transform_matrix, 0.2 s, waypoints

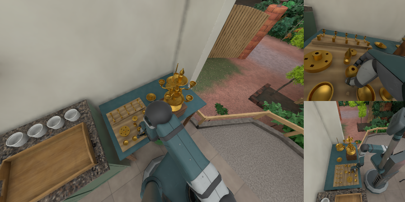R 147 485 32, -32 32 -89, 71 70 0, 23, tips 15 20 124, 15 72 125, 7 43 68. Base. Head 40 56. Camera -6 219 895, 43 36 -83, 64 -77 0
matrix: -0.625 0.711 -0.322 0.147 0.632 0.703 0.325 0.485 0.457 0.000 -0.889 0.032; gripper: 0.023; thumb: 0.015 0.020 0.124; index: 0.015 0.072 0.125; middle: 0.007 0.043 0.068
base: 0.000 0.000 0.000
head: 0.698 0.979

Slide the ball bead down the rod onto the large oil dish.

matrix: -0.625 0.711 -0.322 0.146 0.632 0.703 0.325 0.485 0.457 0.000 -0.889 0.032; gripper: 0.009; thumb: 0.015 0.027 0.123; index: 0.016 0.064 0.124; middle: 0.007 0.043 0.066
